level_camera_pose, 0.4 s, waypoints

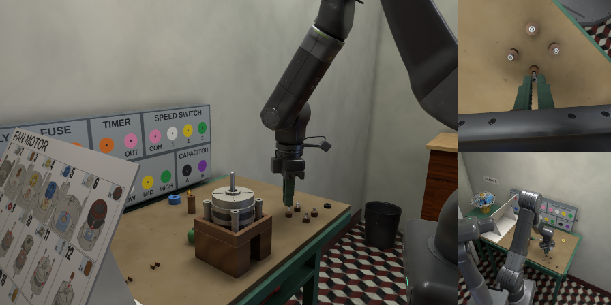R 150 319 772, 0 100 0, 7 0 -100, 8. Base. Camera 381, 0 24 97, 100 1 0
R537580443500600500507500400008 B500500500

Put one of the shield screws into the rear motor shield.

R530564436500600500508500400000
